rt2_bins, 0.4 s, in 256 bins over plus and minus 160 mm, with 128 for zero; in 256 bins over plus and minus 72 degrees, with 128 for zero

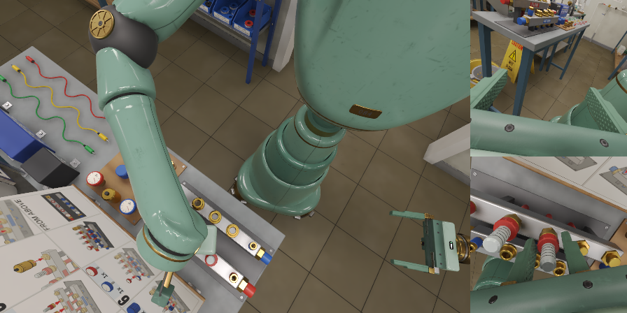R 479 -277 125, 1 1 -100, 23 -97 0, 36. L 327 215 54, 7 -97 -21, -99 -8 6, 110. Base. Camera 485 -210 673, -38 -5 -92, -26 96 6

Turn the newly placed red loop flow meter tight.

0 128 128 128 128 128 155 249 128 128 128 128 128 128 0 128 128 128
